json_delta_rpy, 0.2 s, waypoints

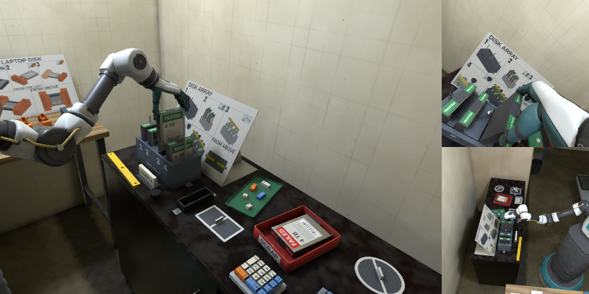R 624 -440 250, 10 -6 -99, 86 -50 12, 96, tips 15 -6 125, 21 107 124, 4 106 125, -13 99 122, -27 97 106. Base. Camera -210 -887 638, 84 26 -48, 32 -95 6

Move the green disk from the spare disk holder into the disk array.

{"arm": {"position": {"x": -0.1, "y": 0.3, "z": -1.5}, "grip": 0.86, "thumb": {"thumb_x": 0.1, "thumb_y": 38.7, "thumb_z": 1.1}, "index": {"index_x": -1.5, "index_y": -25.9, "index_z": 5.0}, "middle": {"middle_x": 0.9, "middle_y": -19.2, "middle_z": 0.8}, "ring": {"ring_x": 0.0, "ring_y": -0.2, "ring_z": 0.0}, "little": {"little_x": -0.5, "little_y": 1.5, "little_z": -1.2}}, "base": {"forward": 0.0, "left": -0.3, "turn_left": 0.0}}
